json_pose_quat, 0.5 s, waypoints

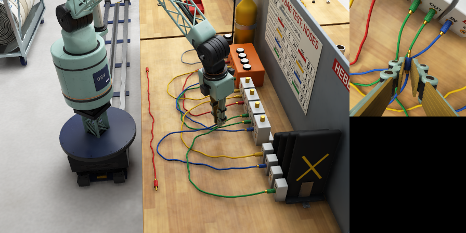R 941 -198 886, 4 12 -99, 87 -49 -3, 13. Base. Camera 1419 -1261 1895, -41 64 -65, 86 51 -4
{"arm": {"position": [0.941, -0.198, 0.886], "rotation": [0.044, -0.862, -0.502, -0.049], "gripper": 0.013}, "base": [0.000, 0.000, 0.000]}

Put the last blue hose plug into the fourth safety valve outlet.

{"arm": {"position": [1.039, -0.208, 0.867], "rotation": [0.022, -0.932, -0.355, -0.064], "gripper": 0.000}}
